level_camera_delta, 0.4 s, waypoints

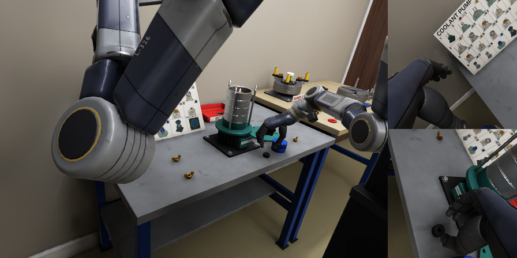R 323 439 821, -5 100 1, -98 -5 19, 31, tips 15 24 124, 24 70 126, 6 70 125, -10 40 66, -21 39 60. L -163 155 590, 0 100 0, 41 0 -91, 96, tips 15 12 123, 21 -106 124, 4 -106 125, -13 -107 122, -28 -104 102. Base. Camera 491, 4 43 90, 100 -8 0

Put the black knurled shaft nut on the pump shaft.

R501536500500500500501t500499500i500500500m500500500r500500500l500500500 L500500500500500500500 B500500500
